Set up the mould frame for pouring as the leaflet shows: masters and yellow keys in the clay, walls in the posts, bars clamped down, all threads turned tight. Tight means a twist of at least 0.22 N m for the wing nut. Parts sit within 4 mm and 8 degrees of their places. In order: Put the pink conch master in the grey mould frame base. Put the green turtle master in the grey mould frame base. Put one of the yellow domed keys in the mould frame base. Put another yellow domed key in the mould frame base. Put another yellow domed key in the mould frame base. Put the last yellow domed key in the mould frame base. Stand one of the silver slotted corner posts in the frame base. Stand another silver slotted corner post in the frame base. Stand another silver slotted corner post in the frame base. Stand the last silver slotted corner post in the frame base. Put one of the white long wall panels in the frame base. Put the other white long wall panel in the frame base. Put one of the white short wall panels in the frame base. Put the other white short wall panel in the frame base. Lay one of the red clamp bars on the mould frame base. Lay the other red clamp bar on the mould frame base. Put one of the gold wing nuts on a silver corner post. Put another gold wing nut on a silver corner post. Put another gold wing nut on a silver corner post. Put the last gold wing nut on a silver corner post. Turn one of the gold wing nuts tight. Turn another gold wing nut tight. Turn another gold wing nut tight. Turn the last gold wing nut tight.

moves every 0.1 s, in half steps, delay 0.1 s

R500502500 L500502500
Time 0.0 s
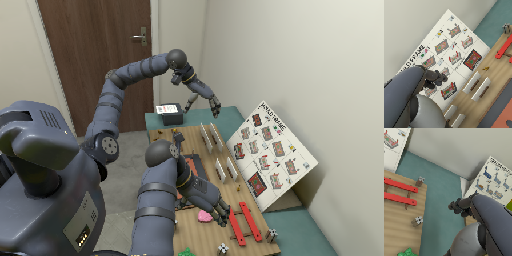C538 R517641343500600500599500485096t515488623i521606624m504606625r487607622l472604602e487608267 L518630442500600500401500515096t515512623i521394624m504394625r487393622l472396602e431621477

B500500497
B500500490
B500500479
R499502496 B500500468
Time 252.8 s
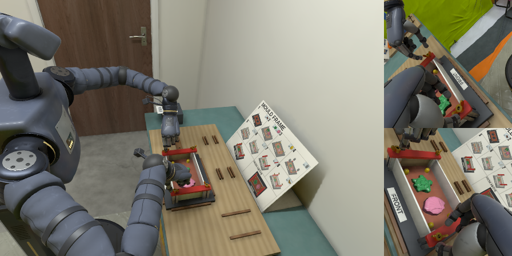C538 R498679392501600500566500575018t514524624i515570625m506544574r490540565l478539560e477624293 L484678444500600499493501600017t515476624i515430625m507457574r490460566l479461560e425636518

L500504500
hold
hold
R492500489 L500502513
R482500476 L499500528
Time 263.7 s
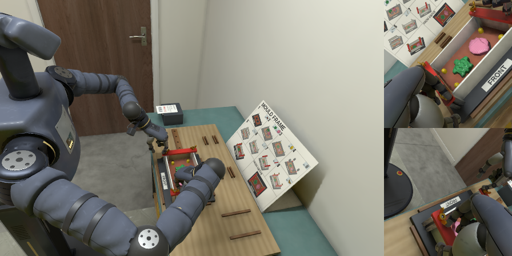C538 R505683389500600500428500569017t514524624i515569625m506544574r490540565l478539560e485626308 L476683442500600500400500501016t515476624i515433625m507457574r490460566l479461560e420647517

R499502488499490498500i501496499 L496502511500490500500i500500499
R496502488499490498500 L498502514500490500500i500500499
R494502489500490500500i501498499 L501502514500490500500
R491502492500490500500 L504502515500490500500i499499500
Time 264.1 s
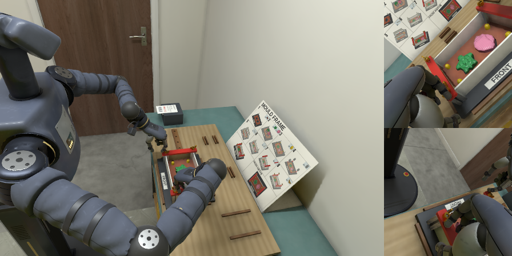C538 R505683386501600500423501563016t514524624i515566625m506544574r490540565l478539560e485626308 L475683444500600500400500495016t515476624i516433625m507457574r490460566l479461560e419648517

R490502493498490501500i501500500 L505502514502488499500i499498501
R486504495498490501500i500502501 L508504514502488499500
R486504498500488500500i500503501 L511504512500488500500i498497501
R487504502500488500500i500504501 L512504509501488502500i498495501e515494496
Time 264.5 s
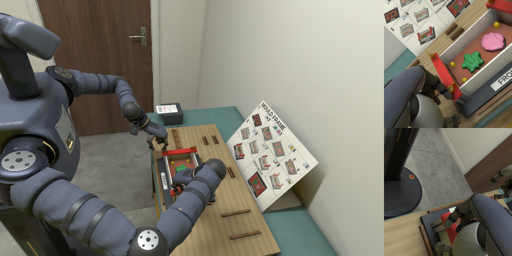C538 R503683385501600500418501558015t514524624i516565625m506544574r490540565l478539560e485626308 L476683446500600500401500488015t515476624i516434625m507457574r490460566l479461560e419648517

R489504506500490500500i500504501 L514504505501488502500
R489504508500490500500i499505501 L517504502500490500500i498492501
R489504508498490501500i499506501 L517504500500490500500
R491504512498490501500i499507501 L516504495500490500500i498490501
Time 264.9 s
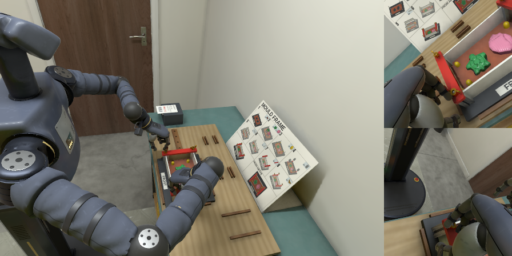C538 R501683386501600500414501551016t514524624i516566625m506544574r490540565l478539560e486626310 L479683446500600500402500480015t515476624i515435625m507457574r490460566l479461560e422648515

R494504515500490500500i499507501 L516504491500490500500i499490501
R496504515500490500500i499507501e508492517 L512504486500490500500
R498504517500490500500i499508501 L510502483500490500500
R502502519500490500500i498507501 L508500484500490500500i500499500
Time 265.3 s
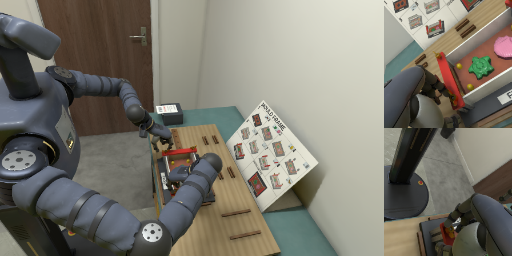C538 R500683388500600499410501544017t514524624i516569625m506544574r490540565l478539560e487626313 L481684444500600500404500472020t515476624i514425626m507457574r490460566l479461560e427650511

R504502519502490499500 L504500485500490500500i501501500
R507502520502490499500 L502502483499492498500i501502500
R510502517500490500500 L500502483499492498500i501503499
R512502513500492500500i499500499 L497502482500492500500i501505499
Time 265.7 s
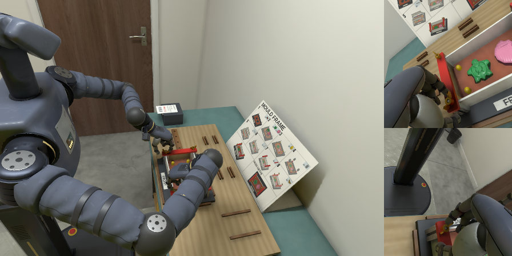C538 R500684391500600500407500537020t514524624i515575626m506544574r490540565l478539560e489626319 L482683441500600500406500465020t515476624i514425626m507457574r490460566l479461560e430652507

R511500512502492499500i499498499 L494502485500492500500i501506499
R513500508502490499500i499496499 L492502486500490500500i501507499
R515500506500490500500i500495499 L489502488500490500500i502508499
R515500504499492498500i500494499 L488502491500492500500i502509499
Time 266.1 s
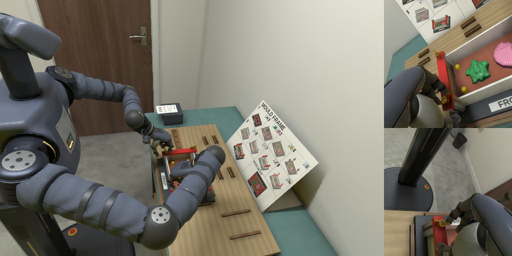C538 R503684393500600500405500530021t514524624i514576626m506544574r490540565l478539560e490626323 L481683439500600500409500458020t515476624i514425625m507457574r490460566l479461560e433654503

R516502501500492497500i500493499 L486502495500492500500i502509499
R515502496502490499500i501492499 L485504496500492500500i501510499
R511500494500490500500i501492499 L484504499501490502500
R508500491499490498500i501491499 L488504504501490502500e504498499
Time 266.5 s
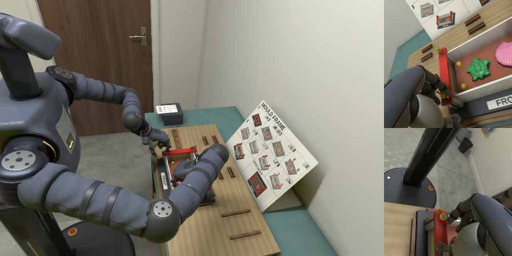C538 R505684393500600500403500523020t514524624i514574625m506544574r490540565l478539560e491626325 L478683438500600500412500453017t515476624i516430625m507457574r490460566l479461560e433656501

R507502490499490498500i501491499 L490502507500490500500i499505499e505490504
R506502488500490500500i501491499 L493502510500490500500i499502500e507480510
R505502486500490500500 L494502509500490500500e510474510
R502502486499490498500i501494499 L497502512500490500500i499498500e509474508
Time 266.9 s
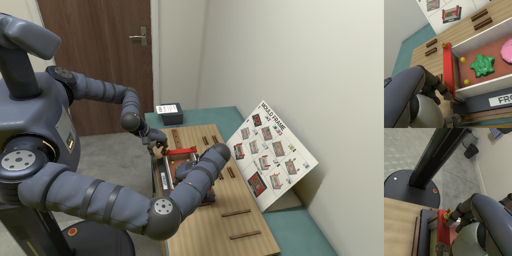C538 R506683392500600500401500516017t514524624i515568625m506544574r490540565l478539560e491626326 L476684440500600500416500446014t515476624i516436625m507457574r490460566l479461560e435652503

R499504486499490498500i501497500 L500502513501490502500i498497500e507478510
R493504488500490500500i501499500 L502502513500490500500i498495500e508480507
R491504492500490500500i501502501 L507504512500490500500i498494501e509480506
R491504494500490500500i500503501 L508504511500488500500i498492501e510482503
